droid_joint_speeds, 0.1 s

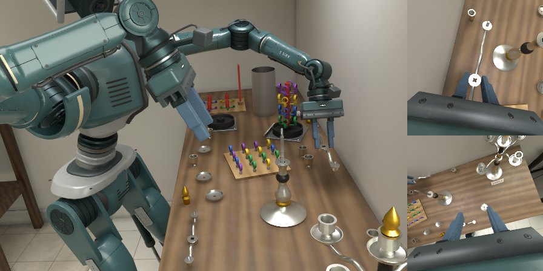R joints 134 65 -107 119 -78 81 37, 434 -254 1183, 41 12 -90, 27 -96 -1, 52. L joints 94 39 -112 71 -59 54 -51, 595 193 944, 15 -43 -89, -94 -33 0, 27. Torso joints 427. Base. Camera 684 -807 1439, -38 83 -41, 92 37 -10

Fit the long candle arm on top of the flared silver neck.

[0.00, 0.00, 0.00, 0.00, 0.00, 0.00, 0.00, 0.52, 0.35, -0.08, 0.05, 0.36, -0.05, 0.12, 0.52, 0.99, 0.000, 0.000, 0.000, 0.00]
